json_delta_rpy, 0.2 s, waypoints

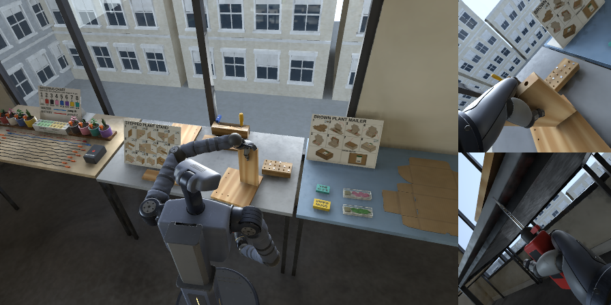R 393 -15 623, 37 93 5, 89 -37 26, 0, tips 24 33 125, 21 47 112, 6 33 95, -8 33 95, -26 44 104. L 550 -161 1038, 0 1 -100, -93 37 0, 11, tips 20 -29 124, 21 -56 126, 8 -55 124, -12 -53 120, -28 -51 109. Base. Camera -696 -348 2225, 72 17 -67, 16 -98 -8

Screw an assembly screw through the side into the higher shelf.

{"right": {"position": {"x": 0.0, "y": 0.2, "z": 0.3}, "rotation": {"roll": -0.2, "pitch": 0.1, "yaw": 0.0}, "thumb": {"thumb_x": -3.7, "thumb_y": 20.6, "thumb_z": -5.4}, "index": {"index_x": -1.2, "index_y": -13.7, "index_z": -8.3}, "middle": {"middle_x": 0.6, "middle_y": -7.2, "middle_z": -17.1}, "ring": {"ring_x": 2.1, "ring_y": -7.5, "ring_z": -10.2}, "little": {"little_x": 9.1, "little_y": -8.3, "little_z": -5.8}}, "left": {"position": {"x": -1.6, "y": 0.8, "z": -5.2}, "rotation": {"roll": -0.1, "pitch": -0.2, "yaw": 1.3}, "grip": 0.11, "thumb": {"thumb_x": 0.0, "thumb_y": 1.0, "thumb_z": 0.0}, "index": {"index_x": 0.0, "index_y": -2.0, "index_z": 0.0}, "middle": {"middle_x": 0.0, "middle_y": -1.0, "middle_z": 0.0}, "ring": {"ring_x": 0.0, "ring_y": -1.0, "ring_z": 0.0}, "little": {"little_x": 0.0, "little_y": -2.0, "little_z": 0.0}}}
